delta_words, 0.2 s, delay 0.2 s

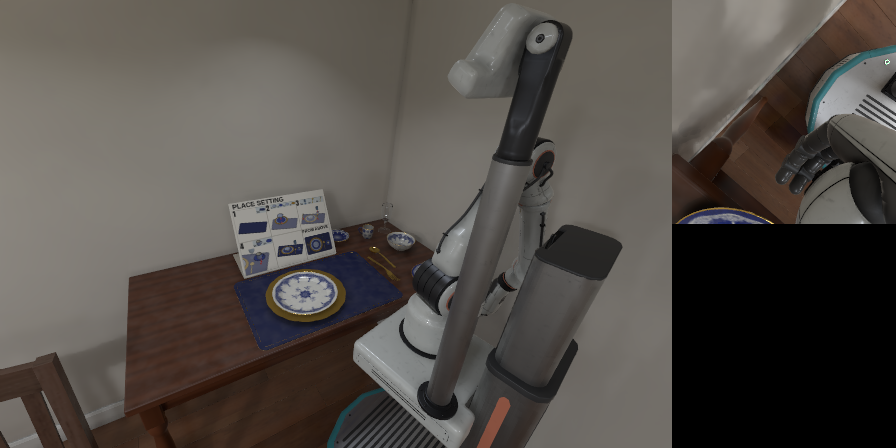R 522 752 938, -56 38 74, 23 93 -30, 60, tips 21 26 177, 30 107 178, 5 108 178, -17 108 173, -39 110 155. Base. Camera 770, 2 46 89, 100 -4 0

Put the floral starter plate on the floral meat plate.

R left 11 down 3 away 7 tipaway 1 close 23t500513500i500488500m500487500r500487500l500489500 B500500500
